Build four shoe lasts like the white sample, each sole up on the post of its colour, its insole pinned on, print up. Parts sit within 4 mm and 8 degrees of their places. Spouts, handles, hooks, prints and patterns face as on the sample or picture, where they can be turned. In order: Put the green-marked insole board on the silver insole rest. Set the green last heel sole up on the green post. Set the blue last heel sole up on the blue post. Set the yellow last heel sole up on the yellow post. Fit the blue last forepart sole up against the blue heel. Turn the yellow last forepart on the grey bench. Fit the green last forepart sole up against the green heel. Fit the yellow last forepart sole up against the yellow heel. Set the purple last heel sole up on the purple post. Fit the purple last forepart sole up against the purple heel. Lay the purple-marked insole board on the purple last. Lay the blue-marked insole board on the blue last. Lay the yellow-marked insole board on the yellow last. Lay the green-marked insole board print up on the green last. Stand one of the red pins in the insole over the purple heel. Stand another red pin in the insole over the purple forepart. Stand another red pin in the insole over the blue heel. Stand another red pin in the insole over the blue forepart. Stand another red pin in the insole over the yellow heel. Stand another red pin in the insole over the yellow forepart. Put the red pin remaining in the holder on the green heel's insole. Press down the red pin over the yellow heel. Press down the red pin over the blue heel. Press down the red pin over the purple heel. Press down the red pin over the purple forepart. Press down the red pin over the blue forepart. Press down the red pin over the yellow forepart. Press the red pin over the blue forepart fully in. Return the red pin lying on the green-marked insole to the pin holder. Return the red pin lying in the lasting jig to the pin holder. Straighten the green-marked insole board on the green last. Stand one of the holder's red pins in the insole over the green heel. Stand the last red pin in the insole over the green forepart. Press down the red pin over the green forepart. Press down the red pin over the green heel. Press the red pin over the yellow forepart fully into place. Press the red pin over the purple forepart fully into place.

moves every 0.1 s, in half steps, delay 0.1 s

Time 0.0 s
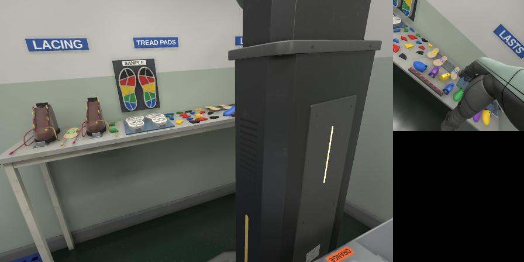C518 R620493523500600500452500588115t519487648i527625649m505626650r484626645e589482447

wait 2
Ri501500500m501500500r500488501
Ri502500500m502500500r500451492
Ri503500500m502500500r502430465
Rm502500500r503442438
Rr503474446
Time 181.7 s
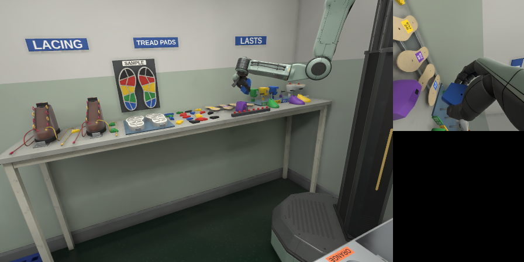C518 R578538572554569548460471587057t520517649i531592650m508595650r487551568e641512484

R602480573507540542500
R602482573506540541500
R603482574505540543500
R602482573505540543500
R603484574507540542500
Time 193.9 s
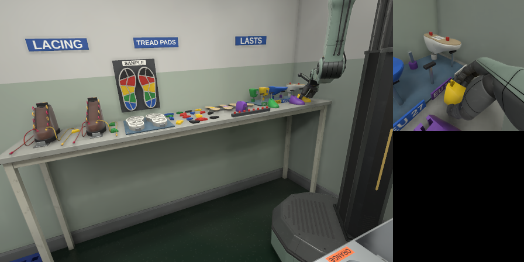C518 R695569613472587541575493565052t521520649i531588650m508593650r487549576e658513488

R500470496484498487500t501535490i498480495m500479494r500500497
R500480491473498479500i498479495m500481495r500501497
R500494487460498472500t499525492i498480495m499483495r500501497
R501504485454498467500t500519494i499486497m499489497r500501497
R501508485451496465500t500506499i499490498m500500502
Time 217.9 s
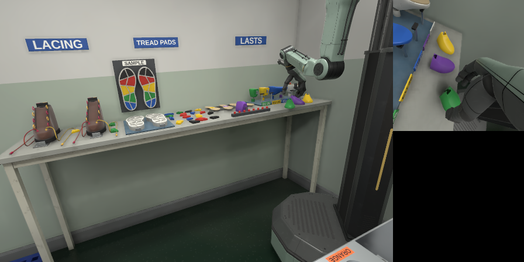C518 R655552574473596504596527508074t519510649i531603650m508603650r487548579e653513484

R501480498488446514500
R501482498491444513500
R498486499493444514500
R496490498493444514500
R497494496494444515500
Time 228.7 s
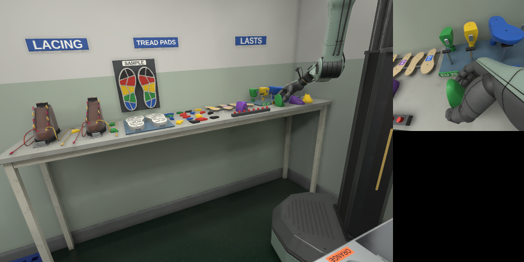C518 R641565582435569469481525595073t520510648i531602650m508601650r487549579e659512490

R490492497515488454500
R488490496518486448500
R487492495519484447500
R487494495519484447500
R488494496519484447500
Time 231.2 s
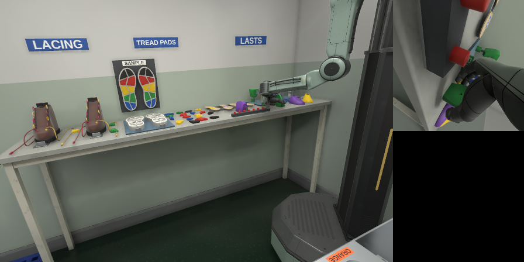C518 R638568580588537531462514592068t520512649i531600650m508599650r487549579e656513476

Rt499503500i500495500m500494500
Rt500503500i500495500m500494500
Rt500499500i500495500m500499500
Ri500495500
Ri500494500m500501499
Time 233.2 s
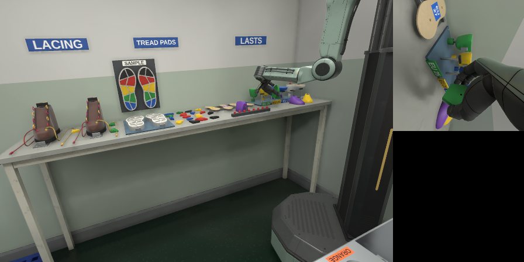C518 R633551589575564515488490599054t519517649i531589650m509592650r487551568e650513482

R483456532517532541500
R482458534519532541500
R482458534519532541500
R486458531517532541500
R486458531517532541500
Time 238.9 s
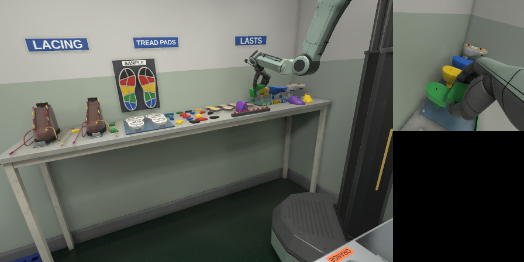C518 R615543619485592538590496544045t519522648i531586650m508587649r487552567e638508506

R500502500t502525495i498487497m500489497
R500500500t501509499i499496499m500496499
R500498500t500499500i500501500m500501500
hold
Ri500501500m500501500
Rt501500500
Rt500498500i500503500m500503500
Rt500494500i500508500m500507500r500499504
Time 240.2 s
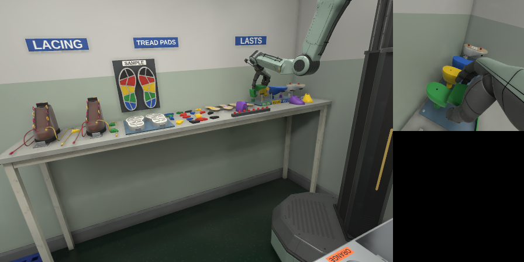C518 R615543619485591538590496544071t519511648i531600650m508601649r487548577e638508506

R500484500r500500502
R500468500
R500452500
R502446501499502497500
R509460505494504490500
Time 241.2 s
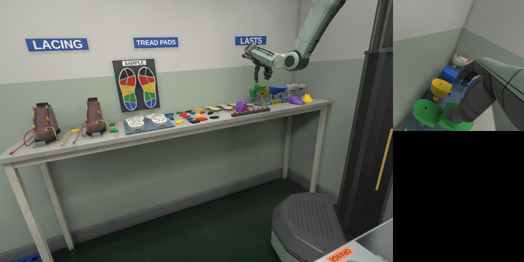C518 R622530623507597525592484536071t519511648i531601650m508601649r487548579e632502518

R510512507494504490500
R502518505
R495516504
R494512508
R496518507
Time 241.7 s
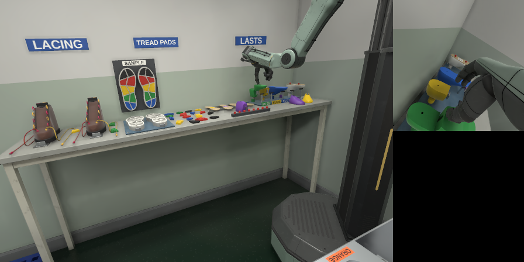C518 R624532624514597521592479534071t518511648i531601650m508601649r487548579e629499524

R499524506t502499501
R500534504
R500538504t503498501
R499538502t504498500
R499540502
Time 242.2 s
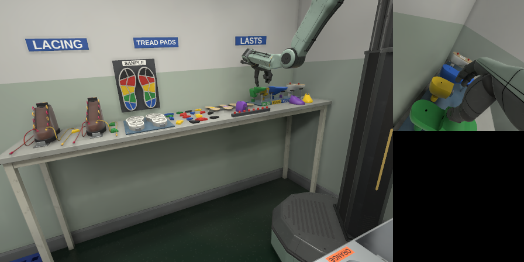C518 R624538625513597520592480534070t517512649i531601650m508601649r487548579e629499524

R498540504t505498500
R499538502t504498501
R499538502
R502544501t504497501
R502544501
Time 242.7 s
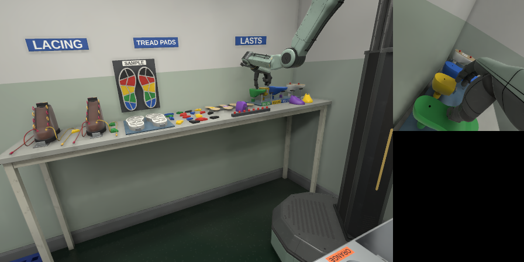C518 R623542626511597521592482534068t519513648i531601650m508601649r487548579e629498524

Rt504495501
R504542502t504494501
Rt505493501
R504538500t505492501
R503526499
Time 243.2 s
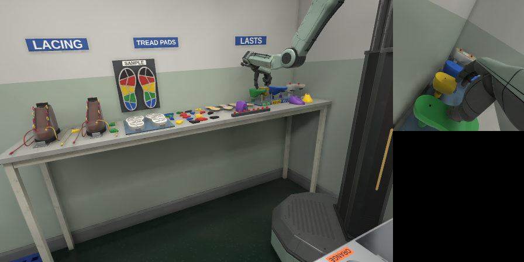C518 R623542626510597520592484535068t519514648i531601650m508601649r487548579e630498525

R503510499t505491501
R504488497t504491501
R510470494504504493500t501499500i500497500m500498500
R532466490505510498500t497505499i500495500m500495500
R559478486506514501500t497510499i500495500
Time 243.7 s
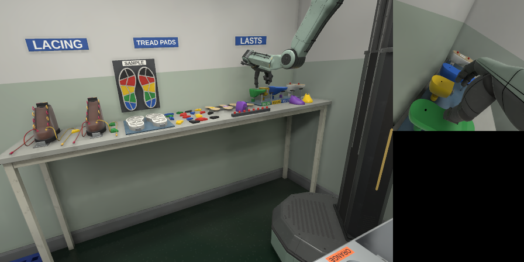C518 R625538625513597520593481532072t522508649i531599650m508600650r487548579e630499524

R590490484509520505500t498504500m500495500
R610496483510526507500t499505500
R618500481510528507500t500509500i499495500m500496500r500500499
R619502479511528508500t500501500i500499500m501500500r500500501
R623504476511530508500t500503500i500498500m500499500r500500501
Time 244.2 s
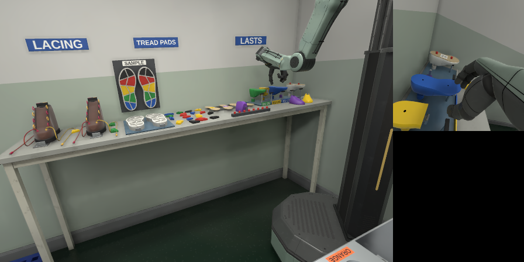C518 R653536620512596526598485510054t520520649i531593650m508594650r487548579e640504519

R622504478510530507500t499498500i500502500m500501500
R619512479510528507500
R616528482510528507500
R605554480510526507500t500499500
R592570483508522506500
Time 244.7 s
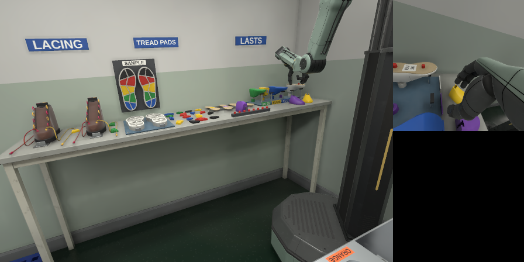C518 R683539615511594531599493484057t519518649i531594650m508594650r487548580e651506514

R577572486507518504500
R562564489505516503500
R540546492504512502500
R522528496502506501500
R508512497
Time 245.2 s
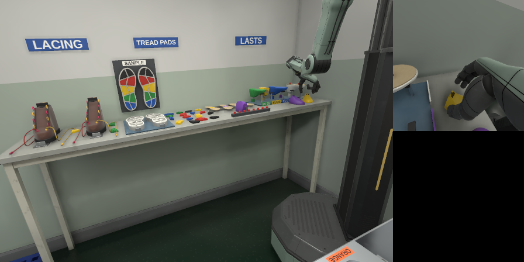C518 R702556612512593535595500468058t519518649i531595650m508594650r487548580e657507512

R503502499
hold
hold
R500510500
R498522499
R498530499
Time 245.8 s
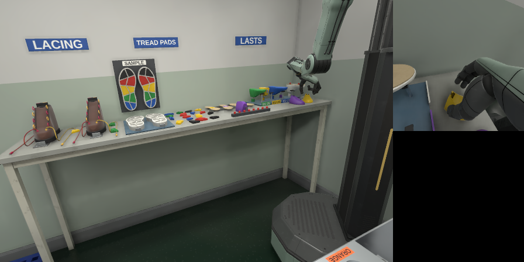C518 R704558612512593535595500467058t519518649i531595650m508594650r487548580e658507512

R500532500t500502500i500498500m500499500
R500524500t500505500i500495500m500495500
R501516498t500505500
Rt500505500i500495500m500496500
Rt500504500i500495500m500496500
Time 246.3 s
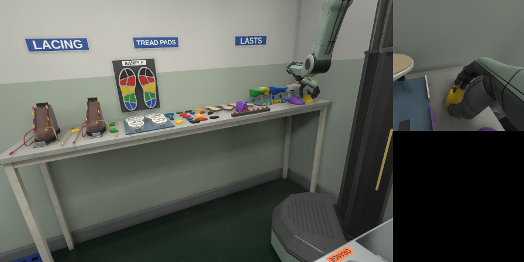C518 R704565612512593535595500467050t519522649i531591650m508590650r487548580e657507512

Rt500504500i500495500m500496500
Rt500504500i500495500m500501500
Rt500499500i500495500m500501500
Ri500495500
Rt500504500i500499500m500498500r500500499
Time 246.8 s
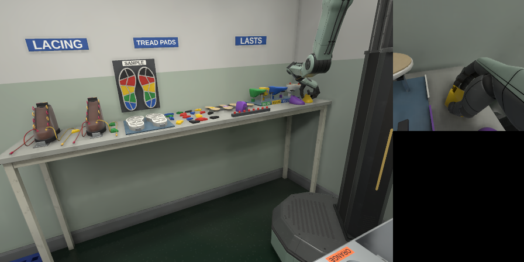C518 R704565611512593535595500467043t520525649i531584650m508589650r487548580e658507512

Rt501510498i500499499m500496499r500500497
Rt501511498r500500496
Ri499496499m500496499r500500496
Rt500507499m500495499r500500496
Rr500500497
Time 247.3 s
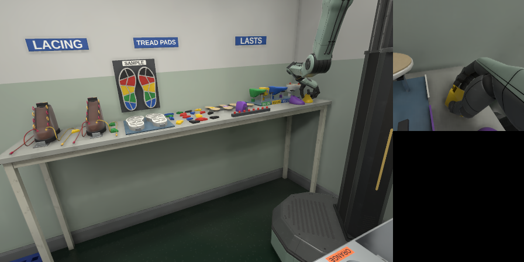C518 R704565611512593535595500467040t520527648i531584650m508589650r487548576e657507512

Rr500500497
R501502498500494500500m500496499r500501497
R500502496500486500500
R500502491500472500500r500501497
R502502488502460501500
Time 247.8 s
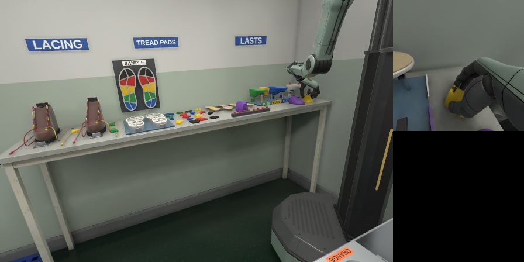C518 R704565611510593536596500472040t521526649i530583650m508587649r487549571e658508510

R503502481502452501500t498508499r500501497
R504502479500448500500
R504502479501448498500
R503504481501448498500t498507499r500501499
R503504481500450500500
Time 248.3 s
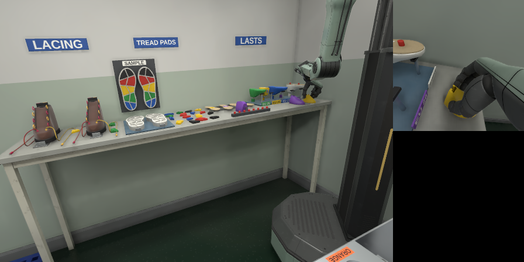C518 R704565607494593537599501516039t521527649i530583650m508587649r487550568e658512493

R504504479500452500500
R504504479501454498500
R503504481501456498500
R503504481500456500500
R503504481500456500500
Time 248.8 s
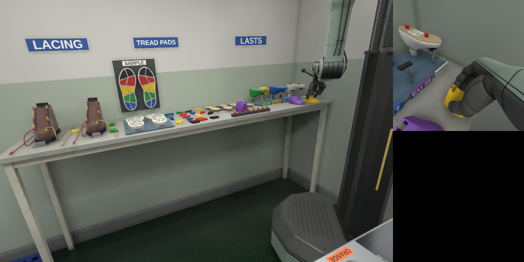C518 R704565602478593531582500557039t521527649i530583650m508587649r487551567e658513485

R503504481500458500500
R504502479500456500500
R504502479500456500500
R504502484500466500500
R503502490500478500500t497505499i500496499m500498500
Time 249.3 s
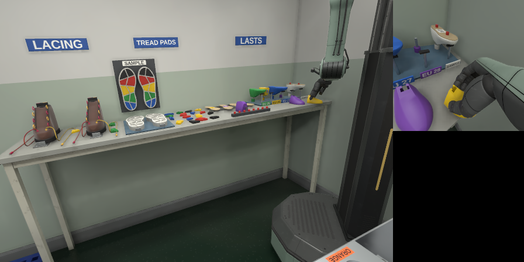C518 R704565597468593520552500585039t520527649i530583650m508587649r487551567e661513487

Rr500500502
hold
hold
Rt500503500i500498500m500499500
Rt501500500i499500500r500500499
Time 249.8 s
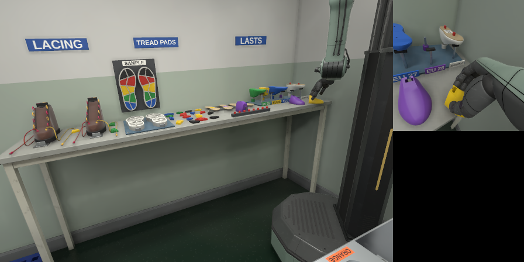C518 R704565595466593517544500590039t518527649i531583650m508587650r487551569e662512488

Rt501499500i500501500m500501500
Ri500501500
Rt500499500i500501500m500501500
Rt500499500i500501500m500501500
Rt500495500i500505500m500505500
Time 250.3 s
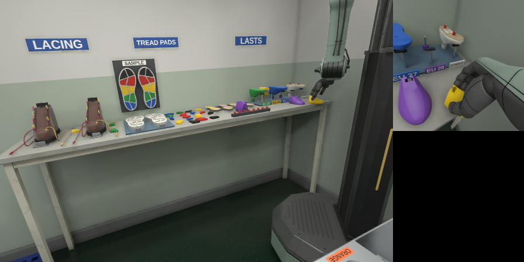C518 R704565595466593517544500590042t519525649i531585650m508589650r487551568e662512488

Rt500491500i500510500m500510500r500498505
Rt500491500i500510500m500508500r500499506
Rt500495500m500503500r500499506
Rm500499500r500499506
Rr500499505
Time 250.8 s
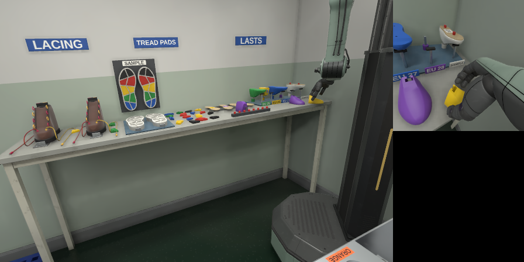C518 R704565595466593517544500590061t519516649i531596650m508598650r487550574e662512488

Rr500499504
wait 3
Rt500497500i500503500m500503500
Rt500494500i500507500m500506500
Rt500492500i500508500m500507500
Ri500505500
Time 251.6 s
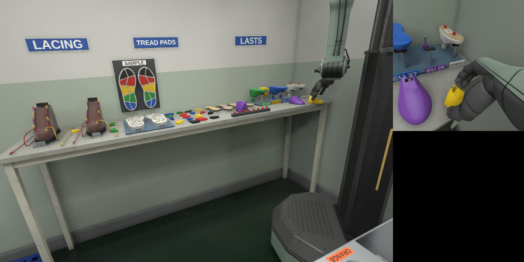C518 R704565595466593517544500590067t519513649i531599650m508599650r487548579e662512488

hold
hold
R501502498503496499500
R505508496505492498500
R508514493506490497500
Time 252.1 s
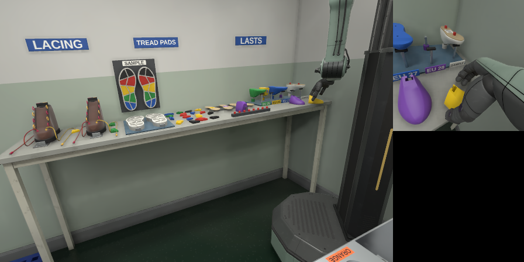C518 R704565595466593517543499590077t519508649i531604650m508604650r487548579e662512488

R512516490509486496500
R513518489512482495500
R513518489512482495500
R510514494508488497500t500504500i500497500m500497500
R505510498505494498500t500506500i500495500m500495500
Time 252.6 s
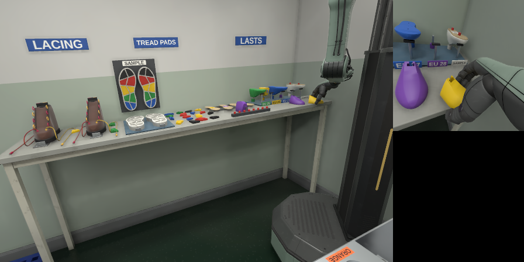C518 R707570592467592521528488595077t519508649i531604650m508604650r487548579e664512488

R503506499i500495500m500495500
R499504497t500504500i500495500m500495500
Rt500504500i500495500m499495500
Rt500504500i500495500m499495500
Rt500499500i499500500m499495500
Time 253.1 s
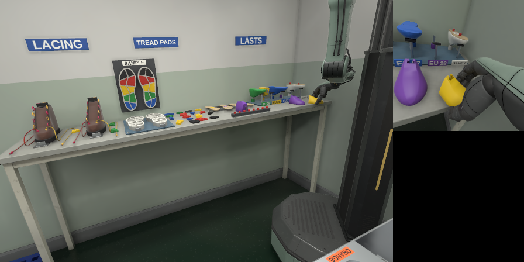C518 R708571592468592522527486595065t519514649i531597650m509599650r487548579e664512488

Ri500501500m500495500
R498504499m500495500
Rm500494500
hold
Rt500501500m499499500
Rt501509500i500496500m499496499r500500499
Rt501517498i499492499m499493498r500500497
Rt501521497i499490499m499489497r500500496
Ri499490499
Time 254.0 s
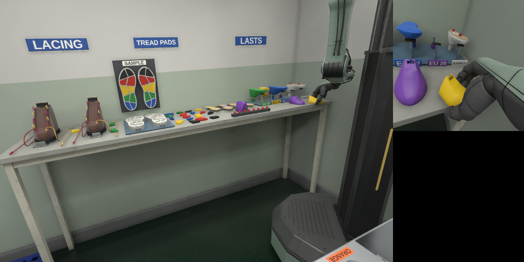C518 R708571592468592523527486595062t519515649i531596650m509596650r487548579e664512488

Rt501520497i499488499m499487498r500500497
Rr500500497
R498500499r500500497
R497494501i499489499r500501497
R496488507
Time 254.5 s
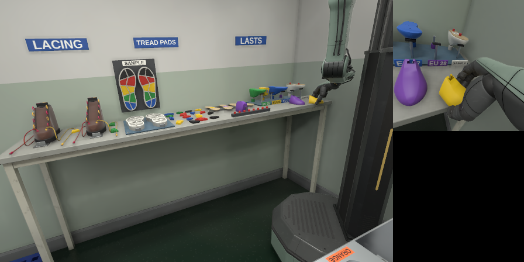C518 R708571592468592522527486595060t519516648i531595650m508595650r487549572e664512488

R493484517r500501497
R491486522
R490488524r500501498
R492492520
Rr500502499
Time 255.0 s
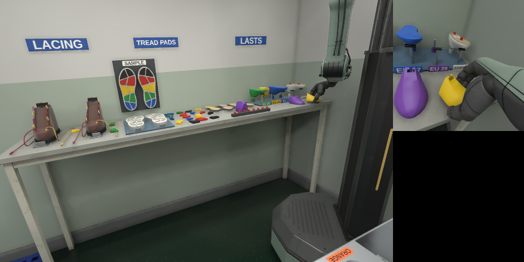C518 R706568597467592522527487595060t519516648i530595650m508594650r487550569e665512490

R499498502
hold
hold
R500484500
R500470500
R498470499494500495500
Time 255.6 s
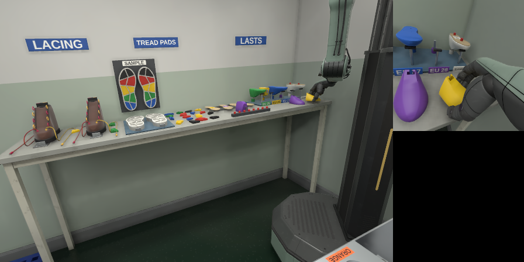C518 R706566598467592522527487595060t519516648i530595650m508594650r487552568e665512490

R496476500487502486500
R492484503478504477500
R489490503471504469500
R488492505468504463500
R488492505466506462500
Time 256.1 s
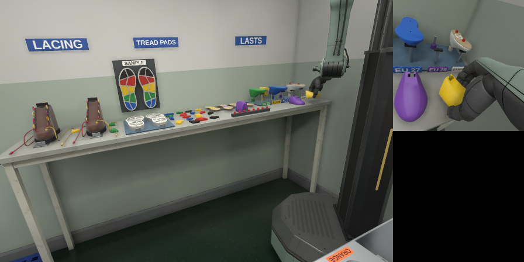C518 R705561598484598507528498596060t519516648i530595650m508594650r487552568e663512492

R489494503466506462500
R489494503465506459500
R489496503461506457500
R488498505460506456500
R488502505460506456500
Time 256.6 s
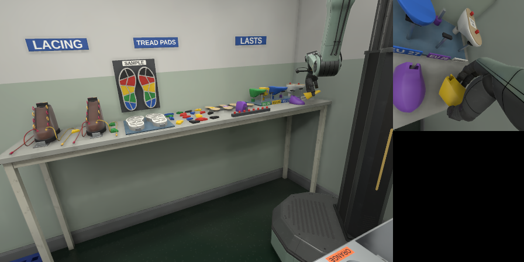C518 R703559597520594474537517591060t519516648i530595650m508594650r487552568e661510502

R488502505460506456500
R489504503461504457500
R490506502466504462500
R493508501470504466500
R495508502473504470500
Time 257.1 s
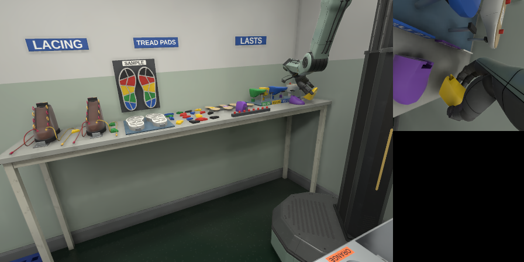C518 R702559597551564442552531580060t519516648i530595650m508594650r487552568e656504520

R496510500475504475500
R496512500482502482500
R497518501490500488500
R498518499
hold
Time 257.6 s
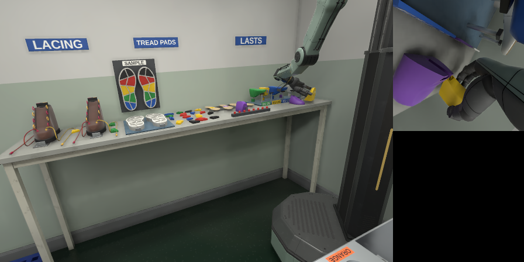C518 R701561597560539430561534571060t519516648i530595650m508594650r487552568e652496534

Rt500521497m501489498
hold
hold
R500506500
R500510500
